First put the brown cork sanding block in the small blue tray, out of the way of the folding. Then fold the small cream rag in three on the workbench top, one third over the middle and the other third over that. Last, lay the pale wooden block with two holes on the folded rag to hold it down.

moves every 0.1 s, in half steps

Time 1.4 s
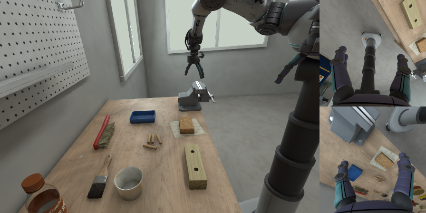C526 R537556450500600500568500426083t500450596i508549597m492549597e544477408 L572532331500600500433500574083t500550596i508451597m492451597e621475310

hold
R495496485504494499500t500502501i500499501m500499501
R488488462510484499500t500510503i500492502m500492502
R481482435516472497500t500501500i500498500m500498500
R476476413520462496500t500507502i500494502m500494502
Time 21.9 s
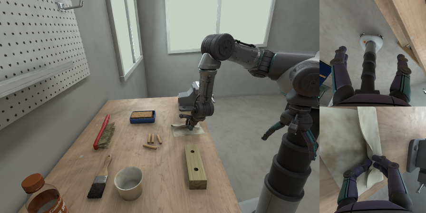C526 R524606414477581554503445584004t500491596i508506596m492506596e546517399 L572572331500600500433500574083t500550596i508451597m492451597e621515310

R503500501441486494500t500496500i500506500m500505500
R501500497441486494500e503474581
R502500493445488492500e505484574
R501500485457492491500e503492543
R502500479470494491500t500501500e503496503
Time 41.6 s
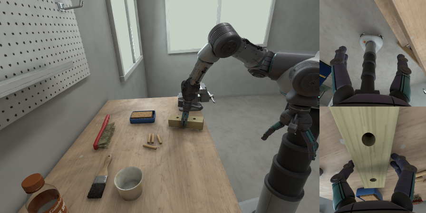C526 R521601418487599505470500405062t500463596i508536597m492536597e550513393 L572572331500600500433500574083t500550596i508451597m492451597e621515310

R503486501
R506464500
R510442497e533462485
R515424495e546454479
R518422496e549456476
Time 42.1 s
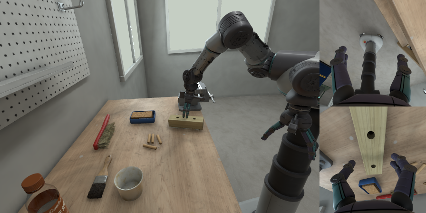C526 R523588417487599504470500405062t500463596i508536597m492536597e556506390 L572572331500600500433500574083t500550596i508451597m492451597e621515310

R518430498e546464479
R514444498
R510458499
R506474500
hold
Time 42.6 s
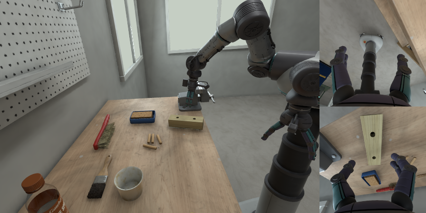C526 R526576417487599505470500405062t500463596i508536597m492536597e565500386 L572572331500600500433500574083t500550596i508451597m492451597e621515310

hold
R500500500
hold
hold
hold
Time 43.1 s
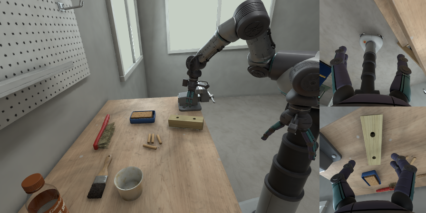C526 R526576417487599505470500405062t500463596i508536597m492536597e565500386 L572572331500600500433500574083t500550596i508451597m492451597e621515310

hold
hold
hold
hold
hold
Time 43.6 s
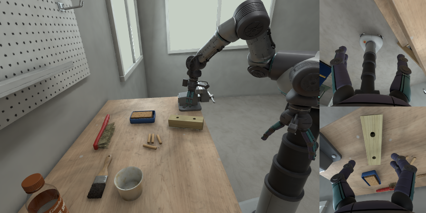C526 R526576417487599505470500405062t500463596i508536597m492536597e565500386 L572572331500600500433500574083t500550596i508451597m492451597e621515310

done
